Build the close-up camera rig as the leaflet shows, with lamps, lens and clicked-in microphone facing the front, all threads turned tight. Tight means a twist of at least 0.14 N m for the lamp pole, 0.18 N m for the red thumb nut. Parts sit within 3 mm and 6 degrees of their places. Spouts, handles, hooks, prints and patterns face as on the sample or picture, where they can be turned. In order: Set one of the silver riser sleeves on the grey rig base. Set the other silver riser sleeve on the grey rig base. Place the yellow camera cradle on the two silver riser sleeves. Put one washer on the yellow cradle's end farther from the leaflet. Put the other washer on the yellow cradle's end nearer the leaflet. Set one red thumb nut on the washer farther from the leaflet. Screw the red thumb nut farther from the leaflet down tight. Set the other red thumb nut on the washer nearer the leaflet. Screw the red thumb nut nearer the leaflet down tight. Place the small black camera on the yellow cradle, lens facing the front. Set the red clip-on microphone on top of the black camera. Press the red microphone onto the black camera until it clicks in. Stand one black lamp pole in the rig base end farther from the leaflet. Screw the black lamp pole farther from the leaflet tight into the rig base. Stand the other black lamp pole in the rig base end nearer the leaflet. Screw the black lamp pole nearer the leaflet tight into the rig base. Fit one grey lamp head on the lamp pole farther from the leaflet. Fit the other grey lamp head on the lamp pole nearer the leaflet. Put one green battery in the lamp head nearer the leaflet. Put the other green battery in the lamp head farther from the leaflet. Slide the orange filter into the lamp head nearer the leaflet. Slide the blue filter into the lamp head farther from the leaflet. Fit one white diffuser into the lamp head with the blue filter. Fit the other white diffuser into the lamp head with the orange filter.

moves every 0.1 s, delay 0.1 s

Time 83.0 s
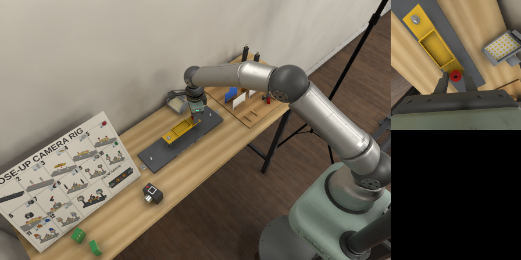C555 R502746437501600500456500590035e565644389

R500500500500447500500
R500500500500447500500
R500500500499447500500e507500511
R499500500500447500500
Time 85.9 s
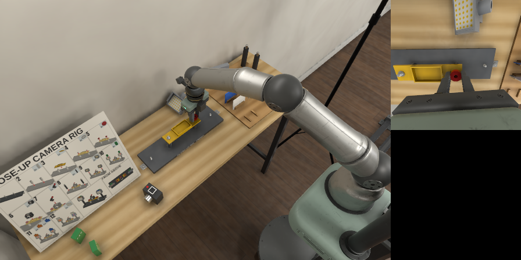C555 R502747436500600499582501558025e558647379

R500500501500554500500
R500500501500553500500
R500500501500553500500
R500500501500554499500
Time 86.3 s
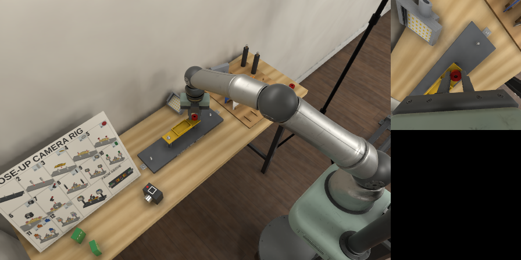C555 R502747436499600499598501480025e554650373

R500500501500554499500e490512487
R500500501500553500500
R500500501500553500500
R500500501500553499500
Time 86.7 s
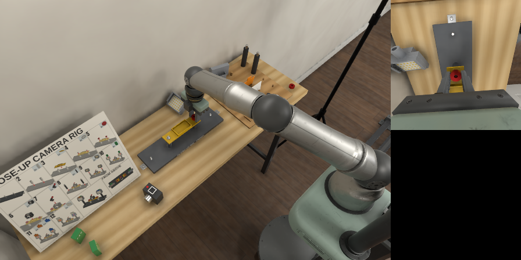C555 R501747436499600500552500414025e551655368

R500500501500553499500
R500500501500554500500
R501500501501550500500e493512490
R501500501500531500500
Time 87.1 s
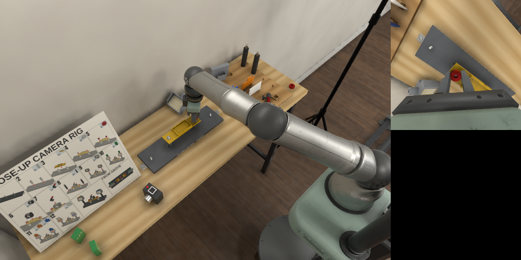C555 R501747437500600500473500404025e548659364

hold
hold
R500500500500500500500
hold
hold
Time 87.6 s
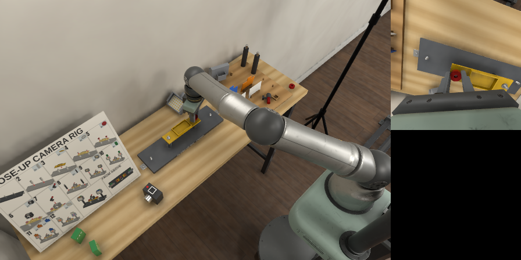C555 R501747437500600500456500410025e547660364

R500500500500500500510
hold
hold
hold
R500500500500496500500
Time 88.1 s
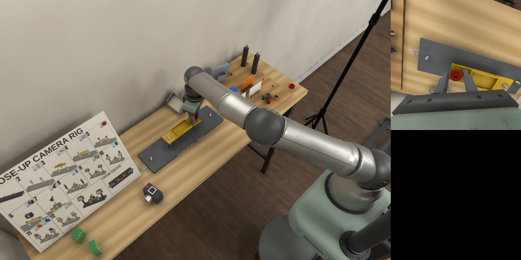C555 R501747437500600500456500410035e547660364

R500500500500476500500
R500500500500455500500
R500500500500446500500
R500500499500445500500e505491507
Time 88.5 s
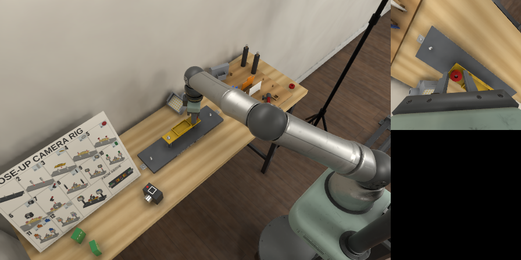C555 R501747437500600500512500401035e550656367

R500500500500444500500
R500500500500444500500
R501500500500445500500
R500500499500445500500
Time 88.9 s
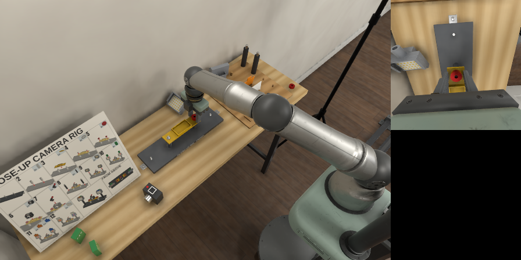C555 R502747437500600500583500444035e553652371

R500500500500444500500
R500500500500444500500e507493511
R500500500500445500500
R500500500500444500500
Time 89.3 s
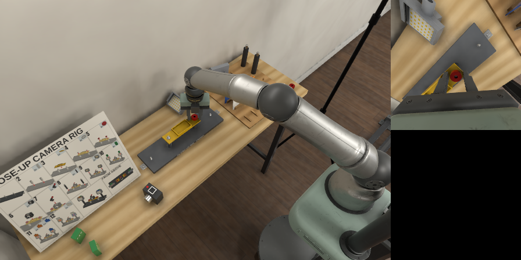C555 R501747436500600500597500526035e556648376

R501499501499444500500
R501500500499445500500
R500500500500445500500e507496510
R500500500500444500500
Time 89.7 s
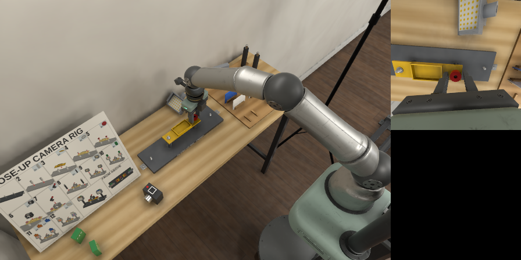C555 R502747437500600499544501590035e560646382

R500500500500444500500
R501500501500445500500
R500500500500445500500
R500500500500444500500
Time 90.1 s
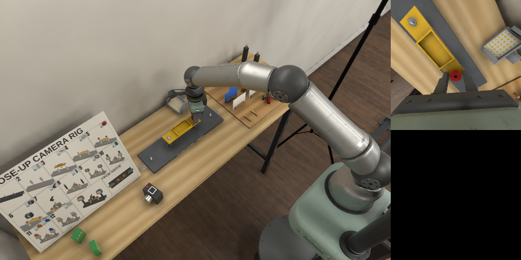C555 R502747437501600500460501592035e564644389

R500500500500444500500e507498511
R500500500500449500478
R499500499500469500500
R500500500500489500500
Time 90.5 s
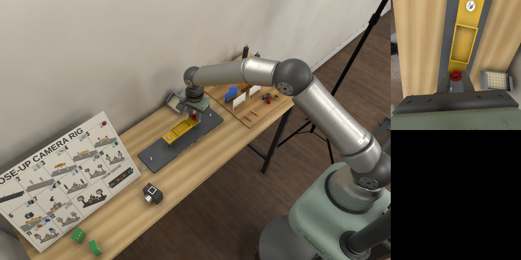C555 R502747437501600500411501545025e567644393

hold
hold
hold
R500500500500525500500
R500500500500548500500
